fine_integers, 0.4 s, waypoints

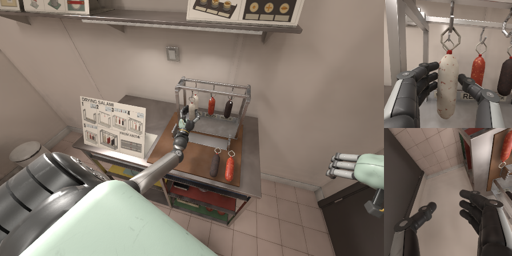R 526 -233 1197, 49 -1 -87, 1 100 -1, 45, tips 0 -32 145, 23 31 146, 0 31 147, -23 31 146. L 706 422 1018, 93 28 22, 29 -96 -1, 37, tips 0 28 144, 23 -26 147, 0 -27 147, -23 -27 147. Base. Camera 123 43 1588, 58 37 -72, 54 -84 0
52576,-23342,119722,85,26277,-117,4546,0,-3243,14453,2303,3136,14636,0,3073,14673,-2303,3110,14645,70627,42164,101817,-18122,-2637,-22582,3720,0,2807,14446,2303,-2592,14665,0,-2683,14675,-2303,-2661,14678,0,0,0

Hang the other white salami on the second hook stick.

52567,-23334,119731,83,26284,-122,4581,0,-3240,14437,2303,3103,14630,0,3095,14645,-2303,3133,14620,70631,42125,101730,-18033,-2593,-22632,4102,0,3110,14388,2303,-3010,14666,0,-3108,14677,-2303,-3157,14677,-6,-11,-3
